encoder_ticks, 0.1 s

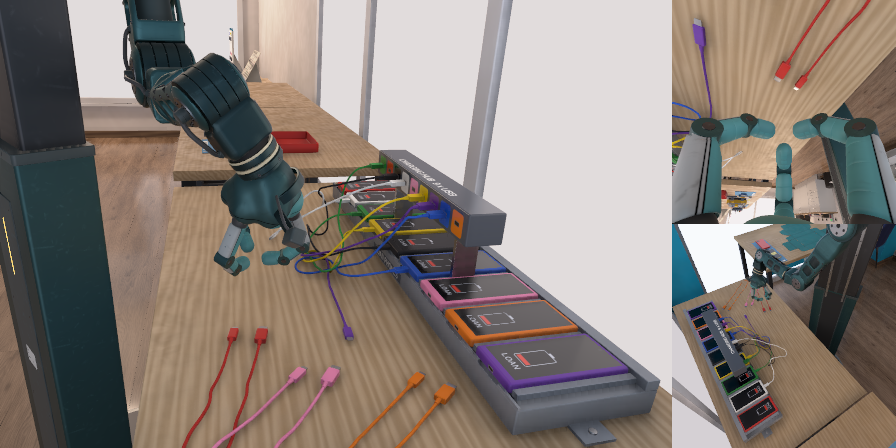R joints 107 21 78 34 -97 128, 28 -372 111, 8 34 -94, -73 66 17, 23, tips 0 -20 137, 17 10 136, -17 10 137. Torso joints 823. Base. Camera -345 -889 412, 67 65 -36, 71 -71 4
3266,2292,2933,2438,941,3508,23,0,-20,137,17,10,136,-17,10,137,823,0,0,2048

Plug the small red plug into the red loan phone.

3265,2291,2934,2437,942,3508,23,0,-20,137,17,10,136,-17,10,137,823,3,0,2030
